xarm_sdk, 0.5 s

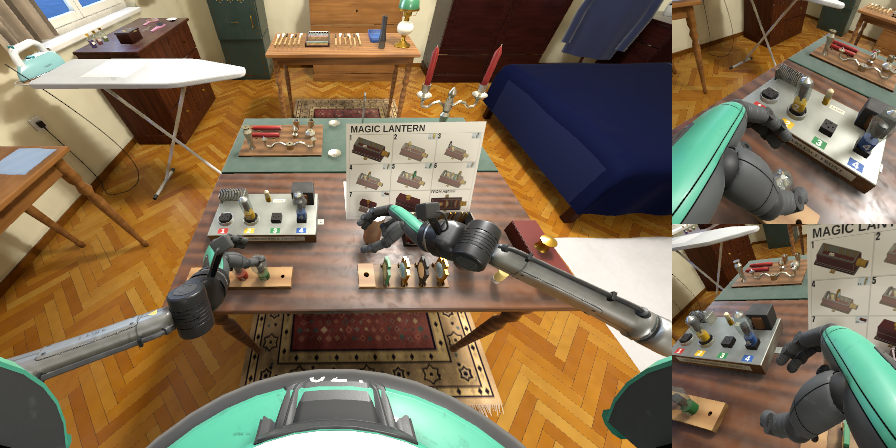R 403 -66 206, 1 74 -67, 100 -2 -1, 52, tips 15 13 124, 24 80 125, 6 80 125, -10 40 66, -21 39 60. L 396 200 155, 56 -45 -70, -63 -78 0, 52, tips 15 -13 124, 24 -80 125, 6 -80 125, -10 -40 66, -21 -39 59. Base. Head 0 50. Camera 87 0 641, 62 0 -78, 0 -100 0
right.set_servo_cartesian([403.3, -65.6, 206.0, -179.0, -47.8, 87.9])
right.set_gripper_position(459)
right.move_thumb(15.2, 13.4, 124.4)
right.move_index(23.6, 80.3, 125.4)
right.move_middle(5.9, 80.3, 125.4)
right.move_ring(-9.9, 40.2, 66.1)
right.move_little(-21.5, 39.3, 59.6)
left.set_servo_cartesian([396.3, 200.3, 154.8, -179.9, -45.9, -39.2])
left.set_gripper_position(464)
left.move_thumb(14.9, -12.8, 124.0)
left.move_index(23.6, -80.0, 125.1)
left.move_middle(5.9, -80.3, 125.0)
left.move_ring(-9.5, -40.0, 66.0)
left.move_little(-21.2, -39.2, 59.4)
base.move(0.0, 0.0, 0.0)
head.move(-0.1, 49.9)

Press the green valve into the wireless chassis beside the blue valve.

right.set_servo_cartesian([403.1, -65.5, 205.9, -179.1, -47.8, 87.9])
right.set_gripper_position(462)
right.move_thumb(15.3, 13.2, 124.4)
right.move_index(23.6, 79.9, 125.4)
right.move_ring(-10.0, 40.2, 65.7)
right.move_little(-21.0, 39.6, 58.9)
left.set_servo_cartesian([396.9, 200.7, 125.1, -179.9, -45.9, -39.1])
left.set_gripper_position(400)
left.move_thumb(14.9, -17.3, 123.9)
left.move_index(23.6, -77.5, 125.1)
left.move_middle(5.9, -78.8, 125.0)
left.move_ring(-9.5, -40.1, 66.2)
left.move_little(-20.8, -39.6, 59.3)
base.move(0.1, -0.2, 0.0)
